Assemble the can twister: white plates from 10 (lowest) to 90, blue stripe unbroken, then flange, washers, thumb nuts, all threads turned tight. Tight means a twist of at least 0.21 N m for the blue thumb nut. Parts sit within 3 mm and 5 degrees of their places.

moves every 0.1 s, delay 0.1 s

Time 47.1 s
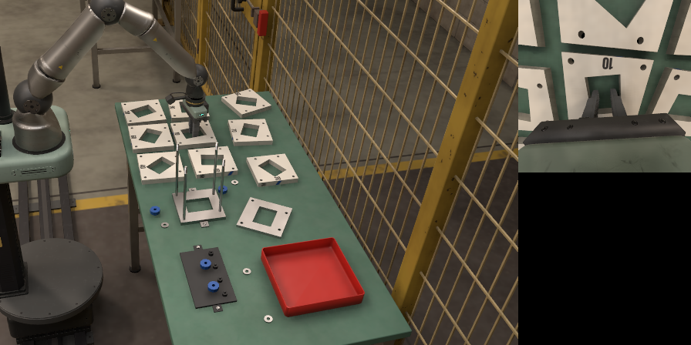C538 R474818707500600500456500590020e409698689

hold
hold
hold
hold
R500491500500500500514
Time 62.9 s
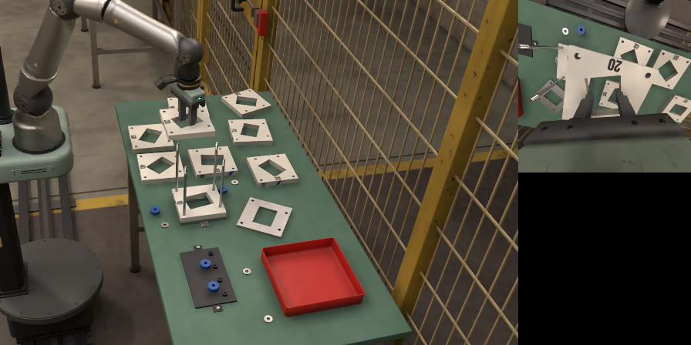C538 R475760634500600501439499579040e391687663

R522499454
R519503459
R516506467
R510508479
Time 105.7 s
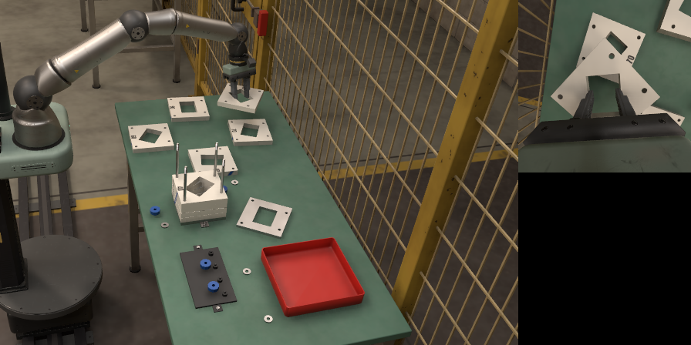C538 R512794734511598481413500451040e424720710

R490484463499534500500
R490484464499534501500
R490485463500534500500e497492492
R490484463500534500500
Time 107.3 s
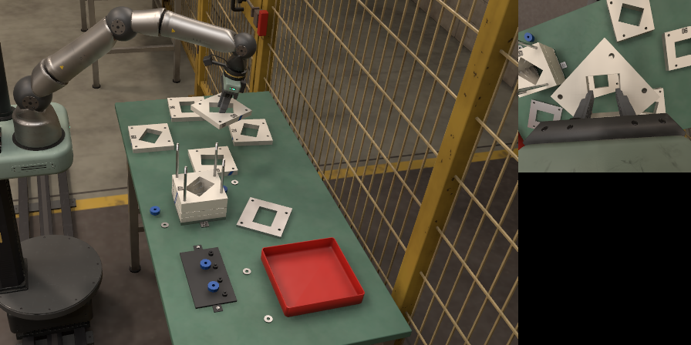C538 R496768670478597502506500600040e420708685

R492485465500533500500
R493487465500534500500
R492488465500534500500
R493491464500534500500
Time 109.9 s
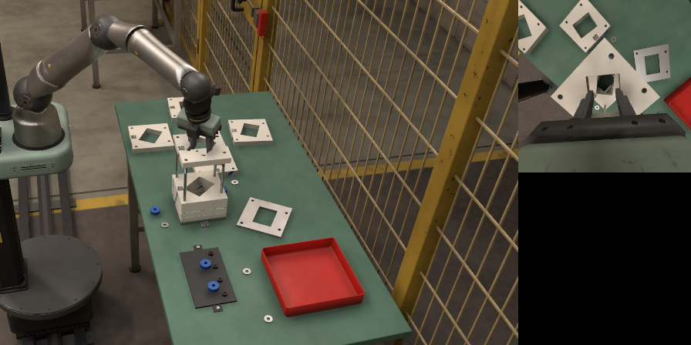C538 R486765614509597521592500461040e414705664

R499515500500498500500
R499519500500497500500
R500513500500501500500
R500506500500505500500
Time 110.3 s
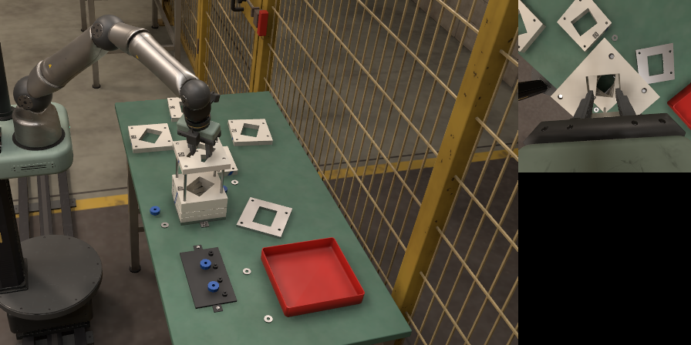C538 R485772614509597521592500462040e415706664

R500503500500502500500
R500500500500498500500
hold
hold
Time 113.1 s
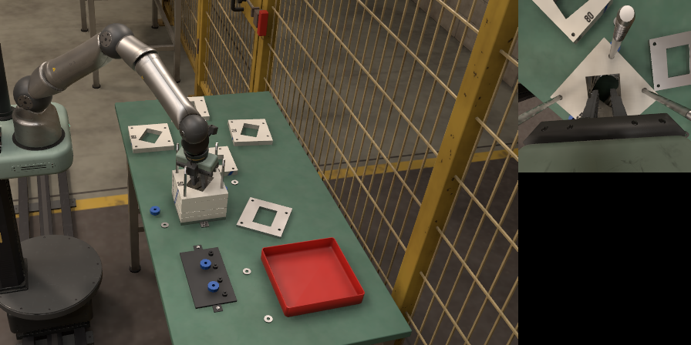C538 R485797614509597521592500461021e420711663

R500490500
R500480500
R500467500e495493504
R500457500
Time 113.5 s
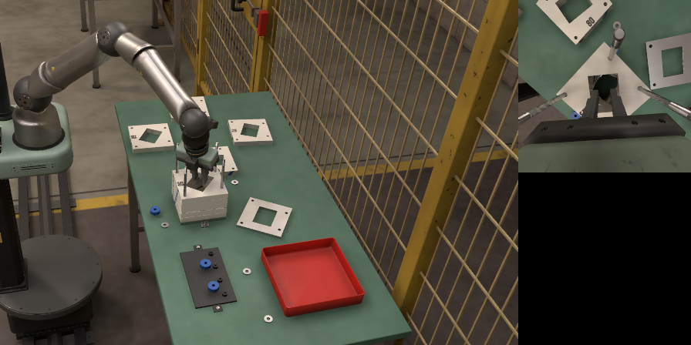C538 R485788614509597521592500461021e418709664

R499452501499499501500
R497452502498498502500
R496459506498498501500
R494470511498498501500
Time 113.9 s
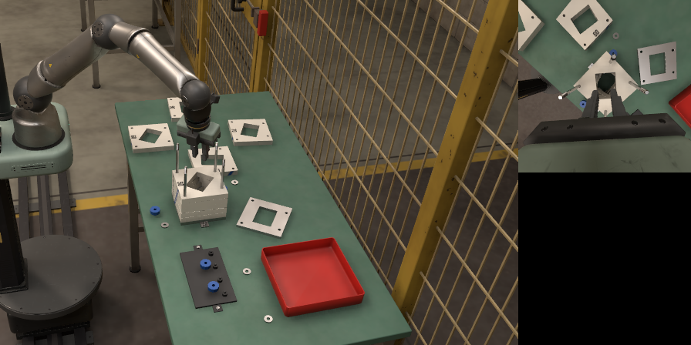C538 R485767615507598518593500463021e414704666

R490485518498498501500
R486500526498499501500
R481509534498499501500
R478514540498498501500
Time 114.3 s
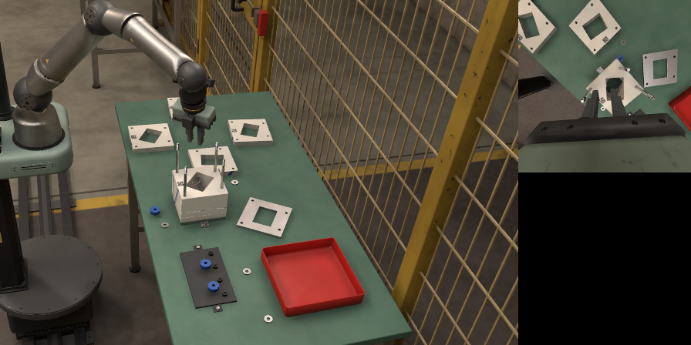C538 R478765626506599515594500465021e406696675

R477517541498498501500
R477519541497498501500
R477519541497498501500
R477519542498498502500
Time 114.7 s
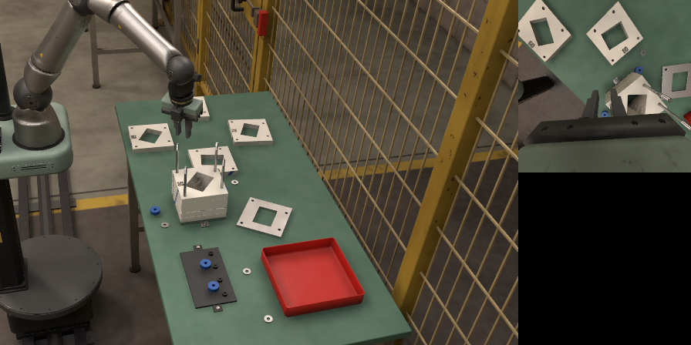C538 R468774645505599511595499468021e393688685

R477519541498498502500
R478519541497498501500
R477519541497498501500
R477519541498498501500
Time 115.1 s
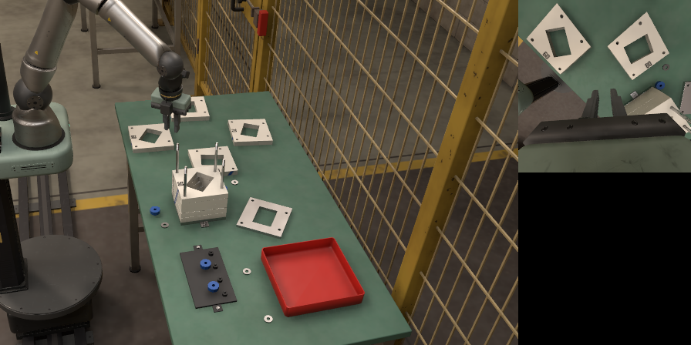C538 R457782663502600507596500471021e381683689

R478519541498498501500
R477519541497498501500
R477519541497498501500
R478520540498498501500
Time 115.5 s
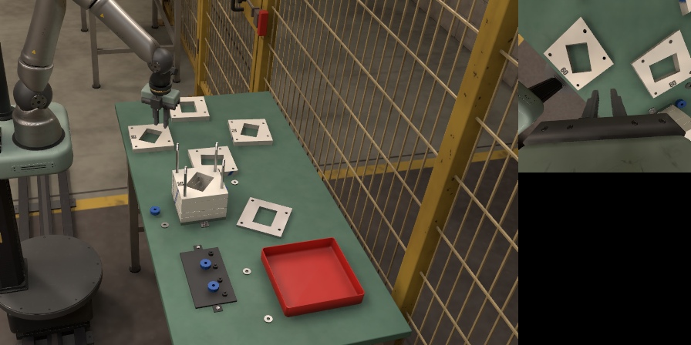C538 R447791681501600503596500474021e373681691

R479522539498499501500
R481525534498499501500
R487529522
R494530511
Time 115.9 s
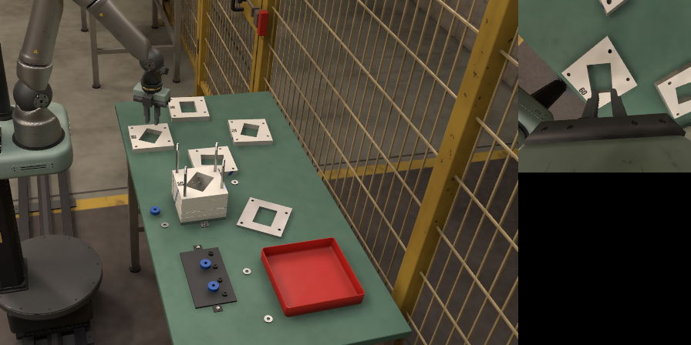C538 R439803695500600500597500475021e374681696

R498523504
R499513501e509505510
R499506500
hold
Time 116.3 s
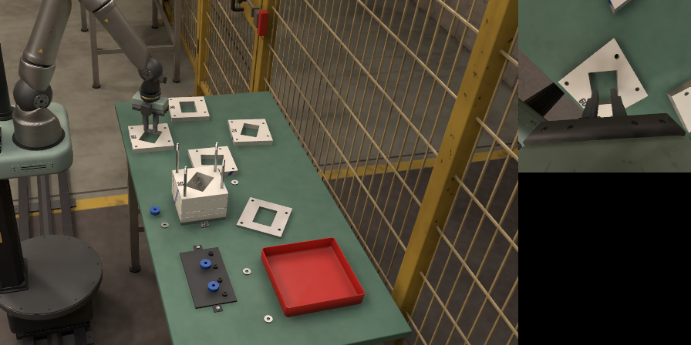C538 R438810697500600500597500475021e378684701

hold
hold
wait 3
R501499500
hold
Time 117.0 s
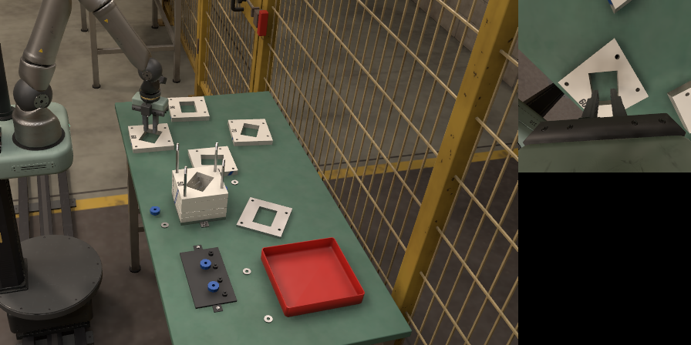C538 R439809697500600501597500475021e378684701

hold
R500509500
R500517500
R500519500
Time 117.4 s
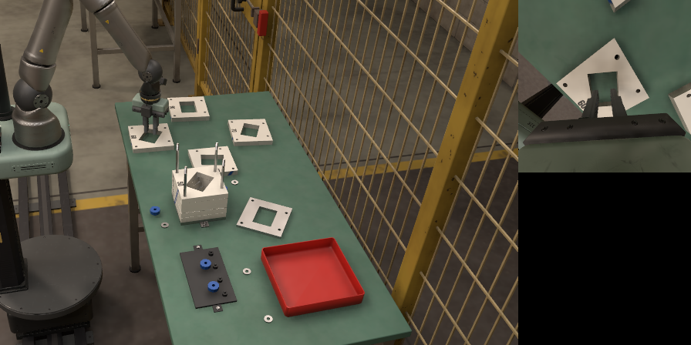C538 R439813697500600500597500475021e381685702

R500515500
R500510500
R500505500500499500518
hold
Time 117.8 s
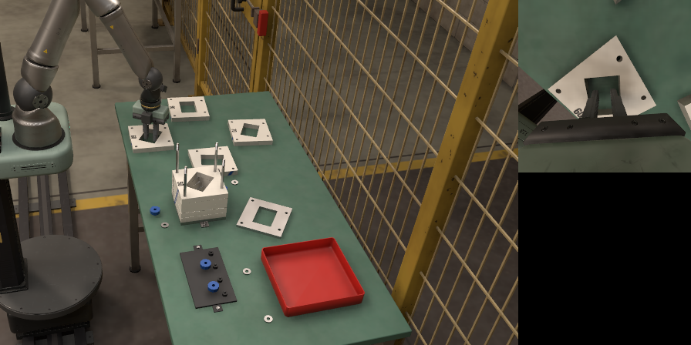C538 R439818696500600500597501476029e385687704

hold
hold
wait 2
R500490500500501499514
R501480499
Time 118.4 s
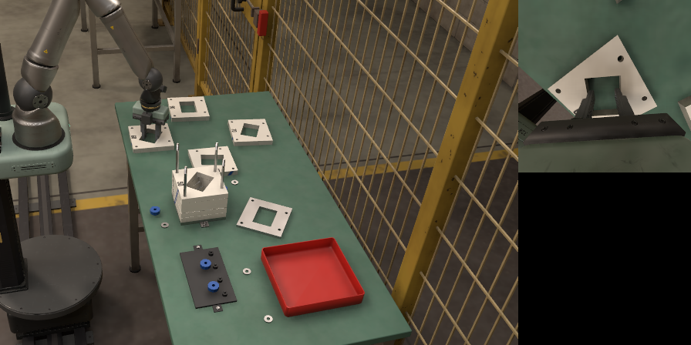C538 R439817696500600500597500476037e384686703

R504469493500500500500
R509461485
R513461475
R518465468
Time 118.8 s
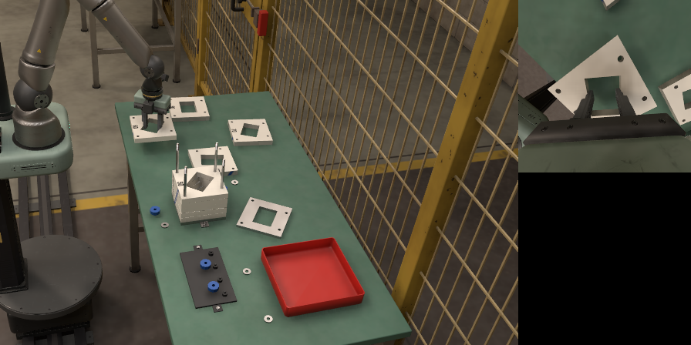C538 R442801690500600500597500476040e375682696

R521467464
R520467464500499500500
R520467464
R520467464
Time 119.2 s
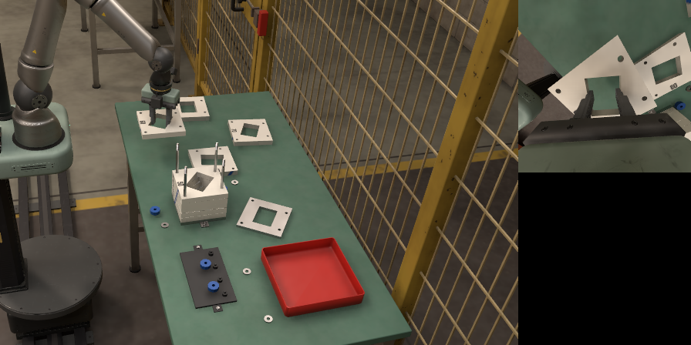C538 R451786674500600501597500477040e376681692

R520467463
R520468463
R521469464
R521469463
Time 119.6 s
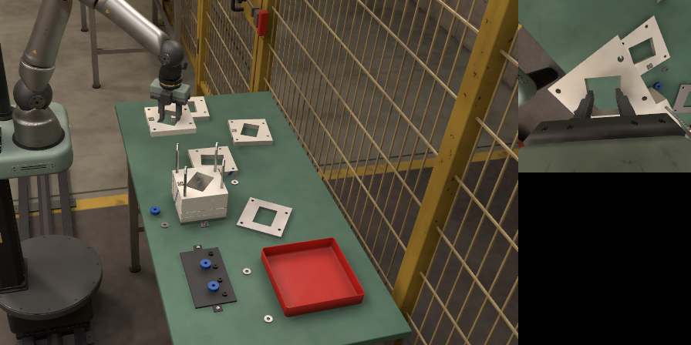C538 R461772658500600501597500477040e382683690

R521473461499499500500
R523478458
R525484457
R525489455
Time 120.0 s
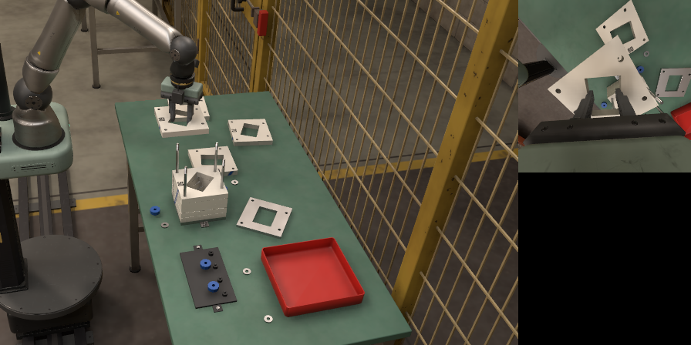C538 R471762639500600500597500478040e395689686

R525495454
R525499455
R522503459
R518506466
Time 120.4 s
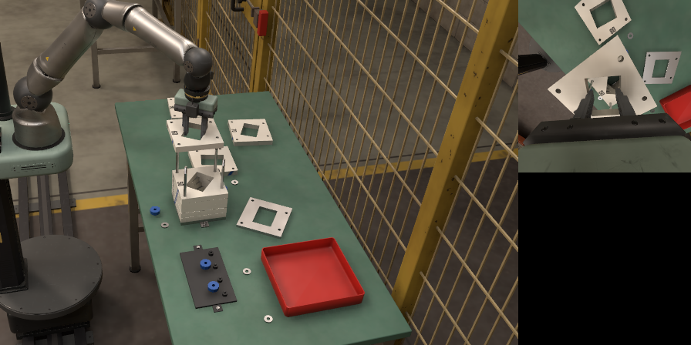C538 R482761620500600500597500478040e410699675

R512508479
R506508489
R502504496
hold
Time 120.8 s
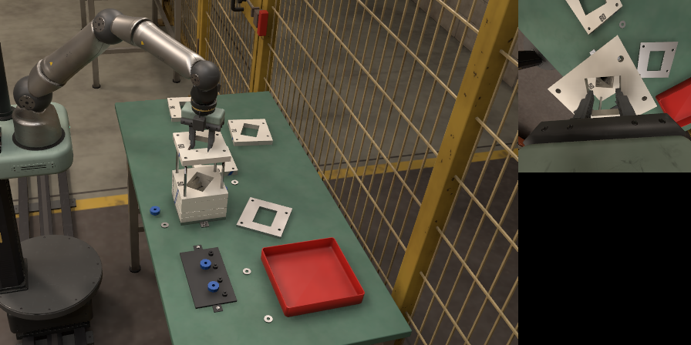C538 R485764613500600500597500477040e415704670

R500499501500499500500
hold
hold
hold
R500502500
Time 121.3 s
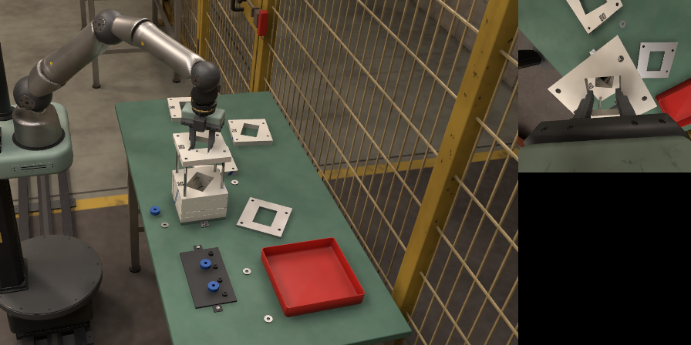C538 R485764613500600500598500478040e415704670

R500505500
R500507500
R500509500
R500515500500498500500
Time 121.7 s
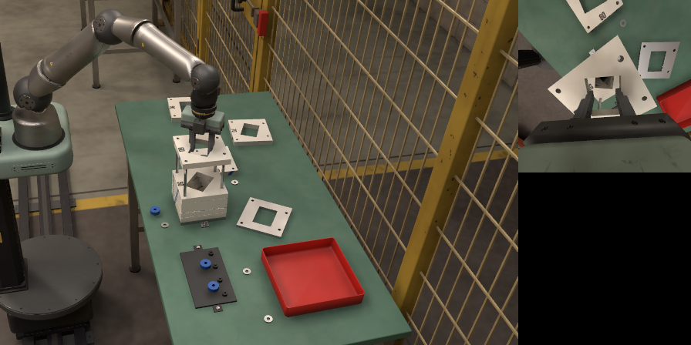C538 R485768613500600500598500478040e415704670

R500519500500496500500
R500514500500501500500
R500508500500505500500
R499501500500502500500
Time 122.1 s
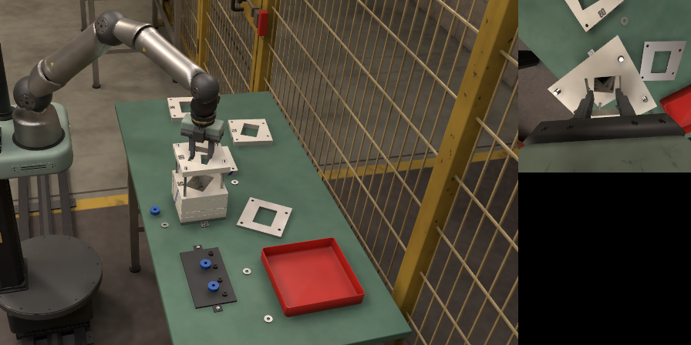C538 R485774613500600500597500477040e416705671

R500499500500499500500
R500499500500499499500
hold
R500499500500500500500
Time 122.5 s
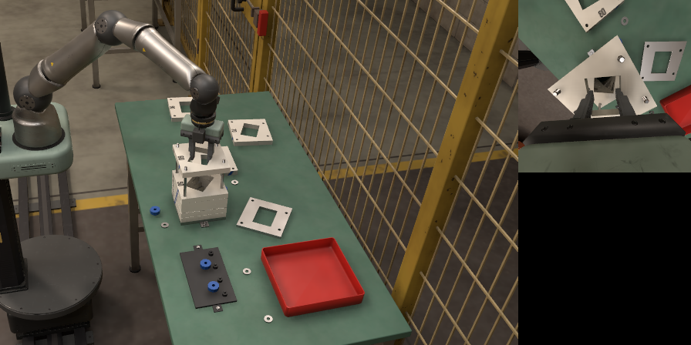C538 R485774613500600500598500478040e416705671

hold
R500499500
R500500500
R500507500
R500516500
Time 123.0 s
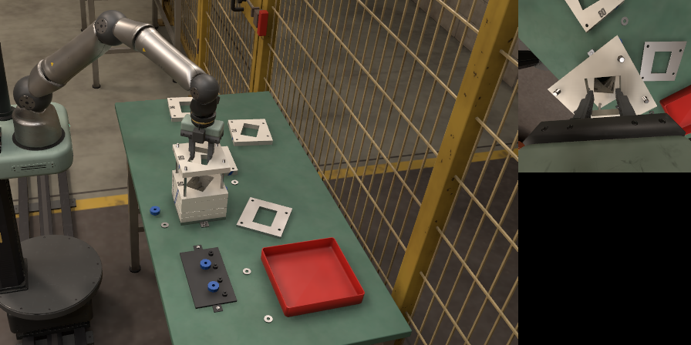C538 R485774613500600500598500478040e416705671

R500526500
R500533501
R500530501
R500523500
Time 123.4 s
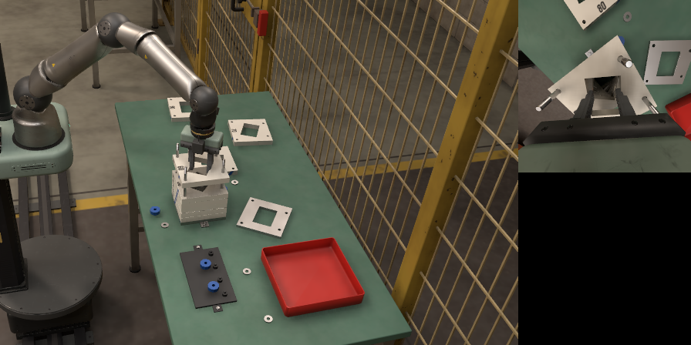C538 R485787613500600500598500478040e419708671

R500515500e505505503
R500509500
hold
R500501500
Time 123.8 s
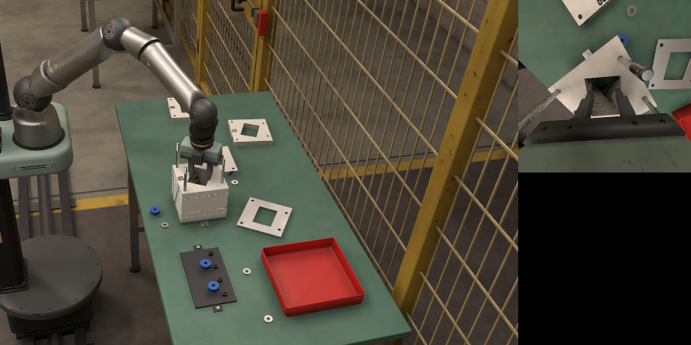C538 R485793613500600500598500478040e421710671

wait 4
R500500500500500500490
R500500500500500500490
R500500500500500500490
R500500500500500500491
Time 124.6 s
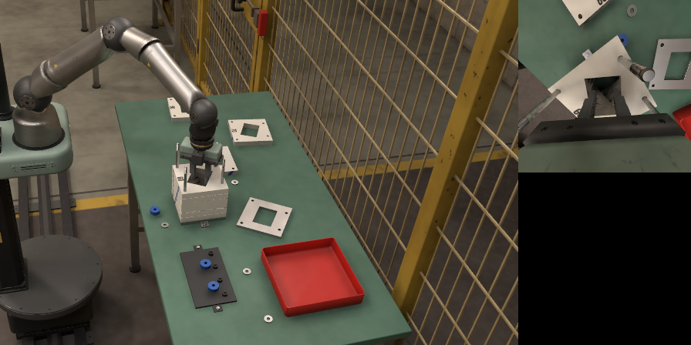C538 R485793613500600500598500478028e421710671

hold
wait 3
R500499500
R500492500
R500482500
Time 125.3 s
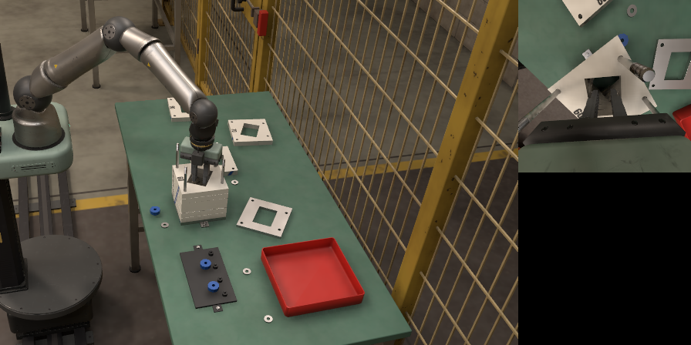C538 R485792613500600500598500478021e420709672

R500469500
R500459500
R500454503500499500500
R502455507
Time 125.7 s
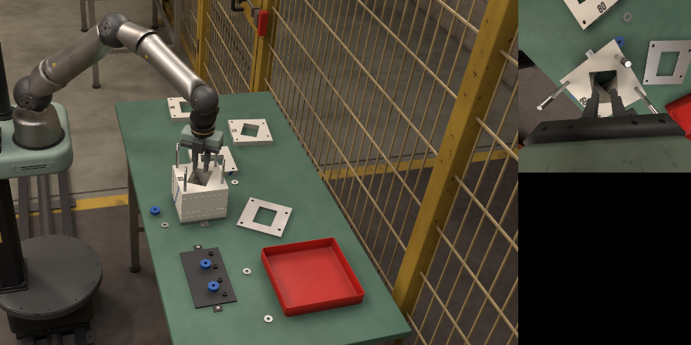C538 R485777614500600500598500478021e416705671

R507464518500499500500
R512477531
R516489543500499500500
R518496547
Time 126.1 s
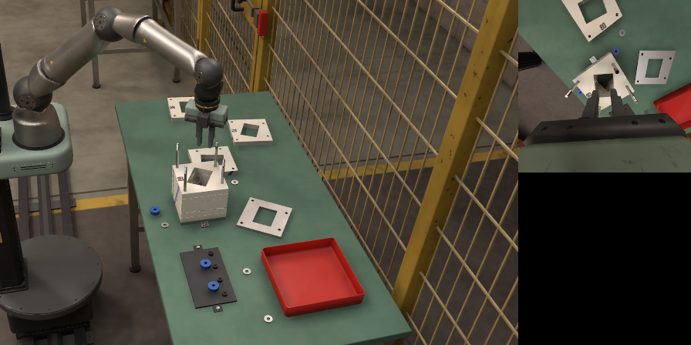C538 R489763624500600500598500480021e414703677

R518501549
R519503549500499500500
R518506549
R518510548
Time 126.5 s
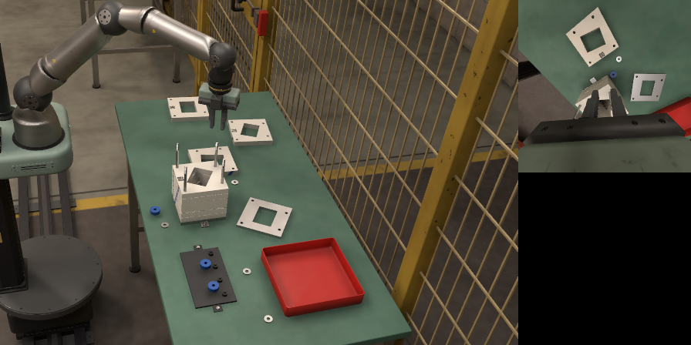C538 R497764646500600500598500481021e416704686

R518515547500499500500
R517519546
R517521545
R516523544
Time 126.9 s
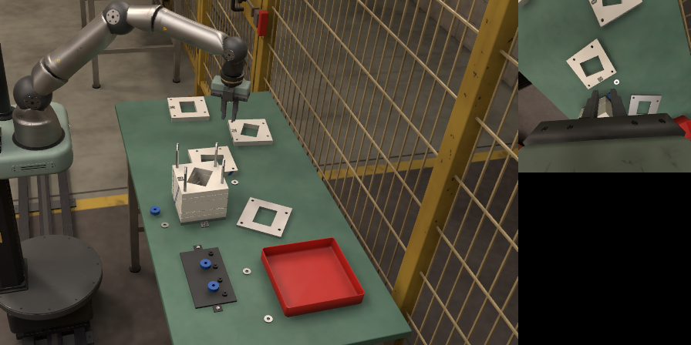C538 R505771667500600500598500482021e419709694

R516524543501499500500
R516524543
R517524544500499500500
R517524544e512525520
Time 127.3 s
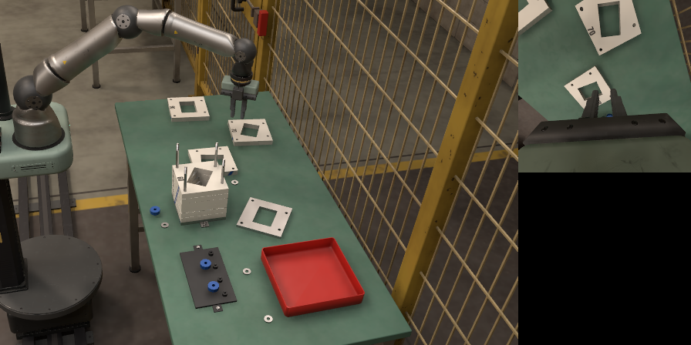C538 R512781686499600500598501483021e424717702

R516524544500499499500
R516524543
R515526541
R515529539500499500500
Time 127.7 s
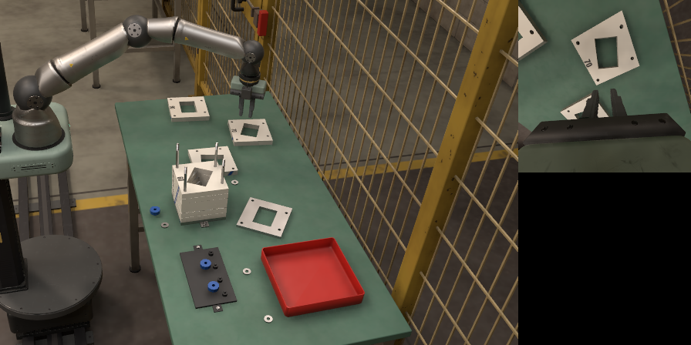C538 R519792706500600500599500484021e430729709

R511532529
R506534516
R502526506
R501517501
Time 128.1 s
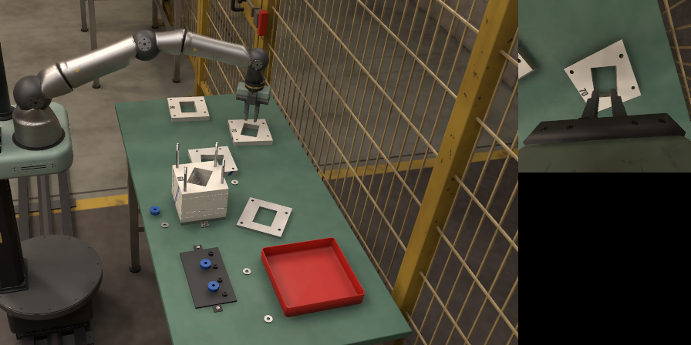C538 R523806717500600500599500484021e433739712

R500508500
hold
hold
hold
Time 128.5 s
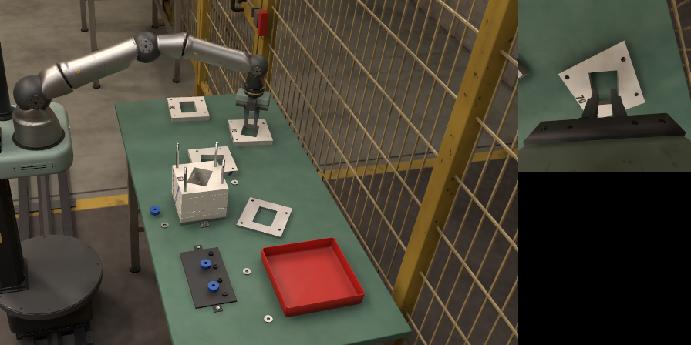C538 R523809717500600500599500485021e433739712

hold
R501508500
R501517500
R500519500
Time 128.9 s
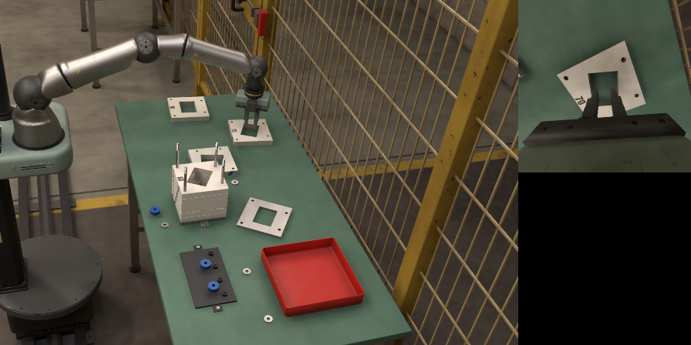C538 R523813717500600500599500484021e434741712

R500516500
R500510500
R500505500500500500518
hold
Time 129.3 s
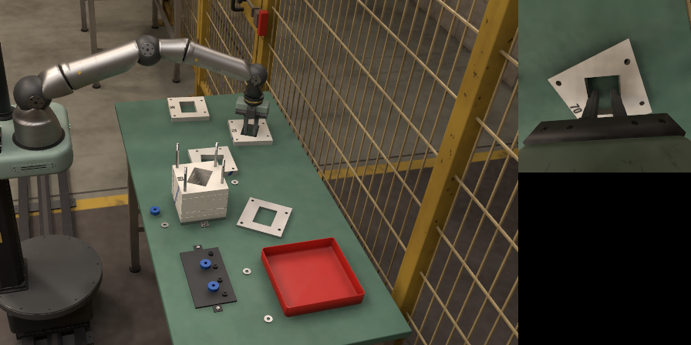C538 R523818717500600500599500485032e434743713

hold
hold
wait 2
R500491500500500500514
R500480498
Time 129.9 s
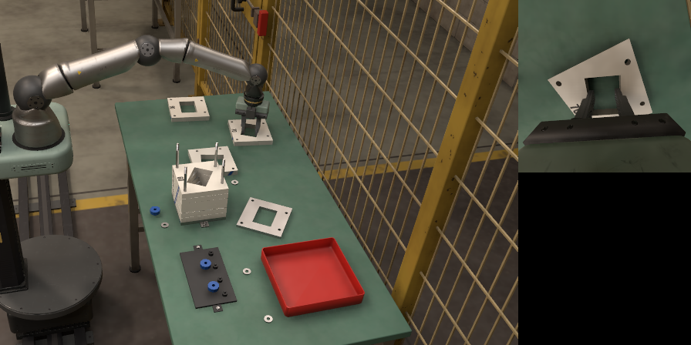C538 R523817717500600500599500485039e434742713

R497467491
R493461482
R489462471500499500500
R486466463
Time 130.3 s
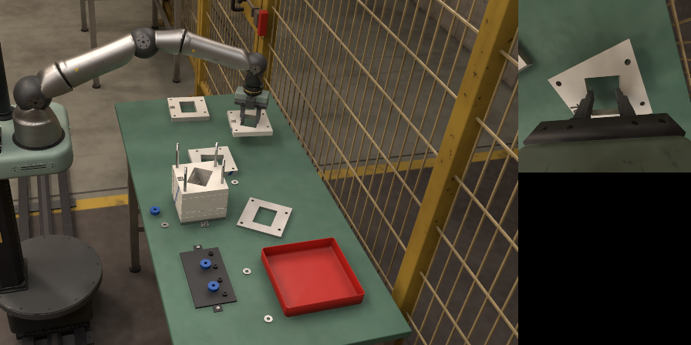C538 R520802709500600500599500485040e430731710

R485468459500499500500
R484468459500498500500
R484469458
R485470458500499501500
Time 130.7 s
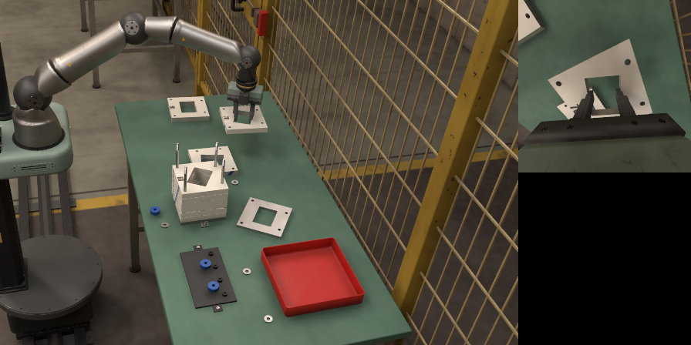C538 R514788690500600500599500487040e424718703

R485470459
R485469459500499500500e489483486
R484469459500498500500
R485470459
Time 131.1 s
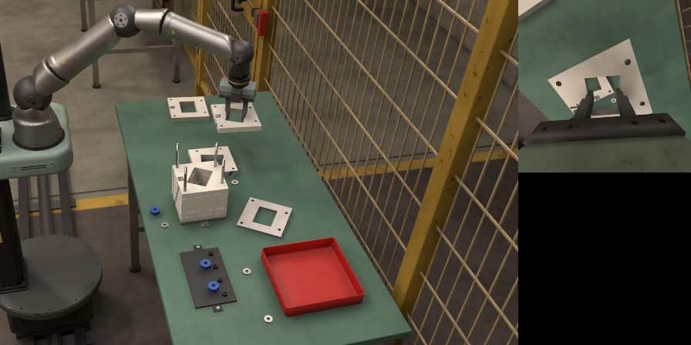C538 R507774672500600500599500490040e420710696

R485471457500499500500
R484473456
R483479455500499500500
R482484453500498500500
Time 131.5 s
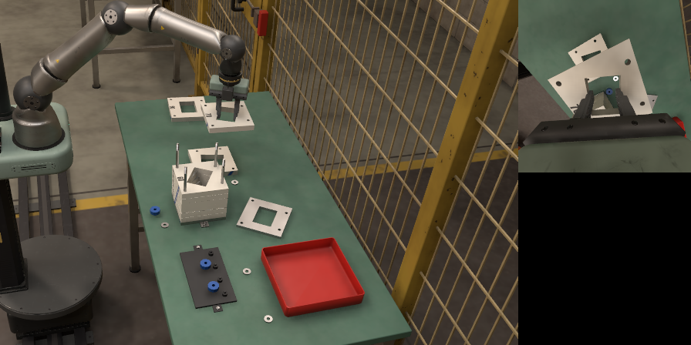C538 R500763652500600501600500491040e416705687

R481490451
R481494450499499500500
R482498450
R482500452500499500500
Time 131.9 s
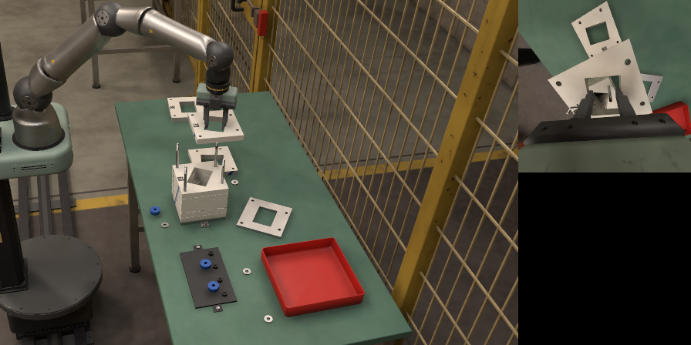C538 R492760630500600500600500493040e414703677

R484502456500498500500
R486505464
R491507477
R495508488
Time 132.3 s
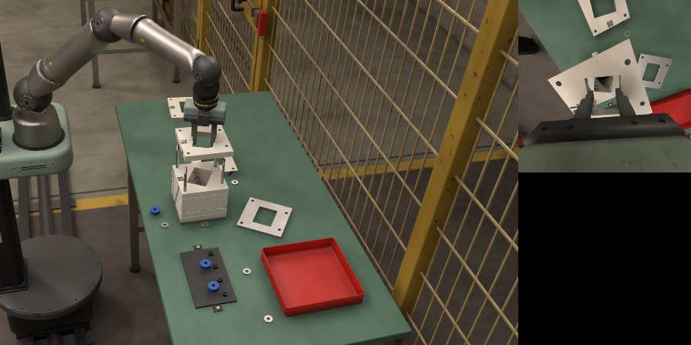C538 R486763614500600500600500495040e414703670

R499505496
hold
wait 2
R499502500
R499505500500499500500
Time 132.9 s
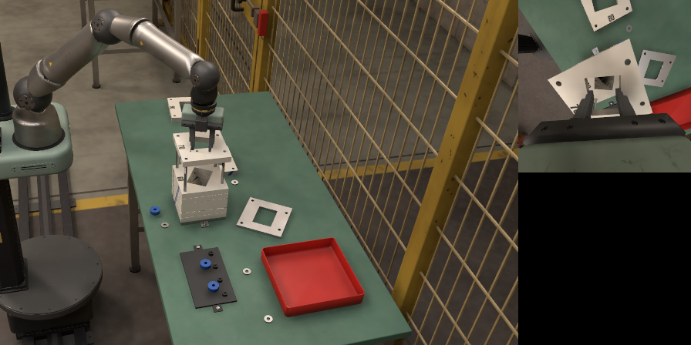C538 R485764613500600500600500495040e414704669

R500507500
R500509500
R500515500500498500500
R500519500500497500500
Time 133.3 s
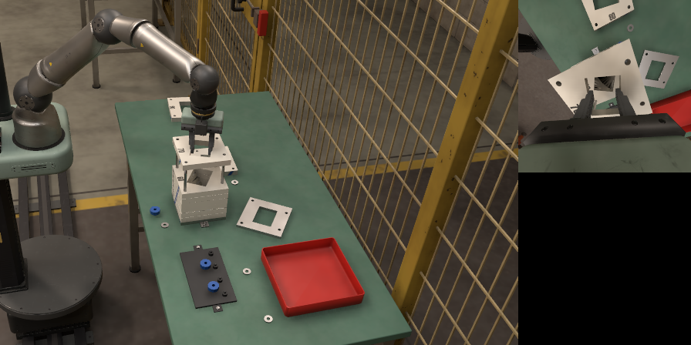C538 R485768613500600500600500496040e415704670

R500514500500501501500
R500507500500504500500
R500504500500502500500
R500500500500498500500
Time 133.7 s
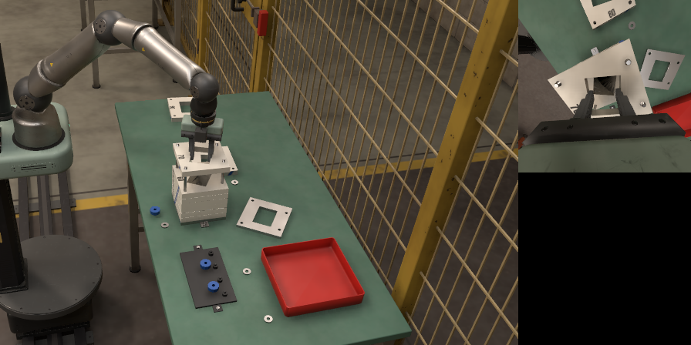C538 R485773613500600500600500494040e415705670

hold
hold
R500499500
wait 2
R500506500
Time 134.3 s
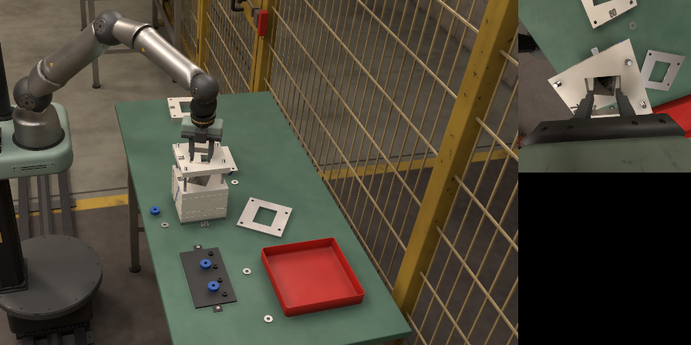C538 R485773613500600500600500495040e415705670

R500514500
R500522500
R500526500
R500522500
